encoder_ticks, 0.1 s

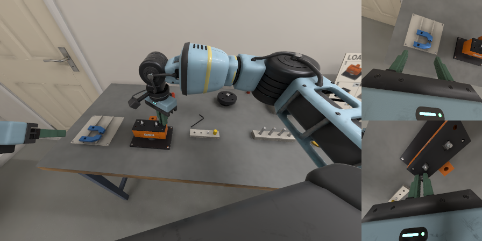R joints 123 15 -93 85 -84 89 -58, 525 -29 96, 0 0 -100, 79 62 0, 9. L joints 148 75 -114 129 -104 62 43, 497 313 159, 57 -15 -81, -26 -97 -1, 66. Torso joints 403. Base. Head -14 47. Camera 192 -19 448, 66 -16 -73, -24 -97 0
3445,2215,989,3015,1090,3059,1388,9,3730,2906,754,3513,863,2756,2533,66,403,0,0,2048,1891,2583

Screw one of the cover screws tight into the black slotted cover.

3448,2212,983,3012,1093,3054,1695,0,3728,2906,753,3512,863,2754,2532,66,403,0,0,2048,1892,2582
